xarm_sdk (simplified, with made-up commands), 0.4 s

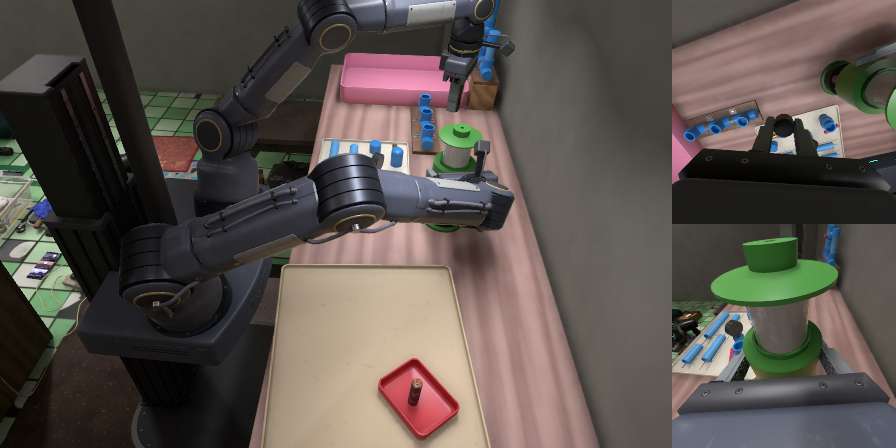R 565 183 952, -16 91 -37, 98 18 0, 89. L 567 345 1034, 0 0 -100, -35 -94 0, 27. Base. Camera 398 -681 1587, -7 73 -68, 99 11 0
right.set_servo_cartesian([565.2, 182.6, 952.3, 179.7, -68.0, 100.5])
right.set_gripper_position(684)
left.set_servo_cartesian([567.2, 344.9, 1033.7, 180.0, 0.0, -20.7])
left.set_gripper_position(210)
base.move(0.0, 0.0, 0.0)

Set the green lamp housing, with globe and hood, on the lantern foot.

right.set_servo_cartesian([565.8, 182.6, 906.1, 179.8, -68.0, 100.3])
right.set_gripper_position(608)
left.set_servo_cartesian([567.3, 344.8, 1033.6, 180.0, 0.0, -20.7])
left.set_gripper_position(134)
